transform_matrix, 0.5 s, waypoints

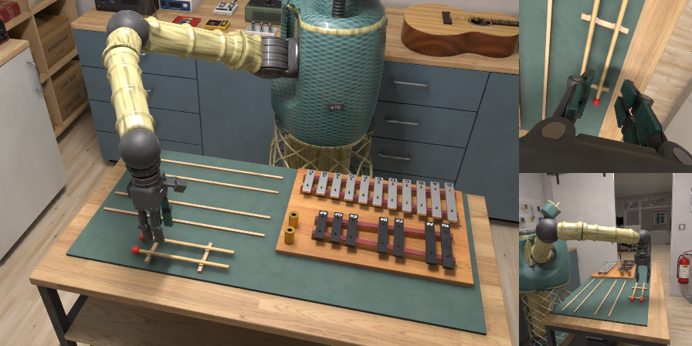R 800 -498 129, 0 4 -100, 97 -23 -1, 44. Base. Camera 1680 -252 977, -79 0 -61, -1 100 1
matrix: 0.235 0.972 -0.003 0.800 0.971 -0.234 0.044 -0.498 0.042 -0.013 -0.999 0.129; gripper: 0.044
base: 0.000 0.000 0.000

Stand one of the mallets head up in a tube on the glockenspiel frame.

matrix: 0.214 0.976 0.028 0.810 0.954 -0.215 0.208 -0.445 0.209 -0.018 -0.978 0.044; gripper: 0.030
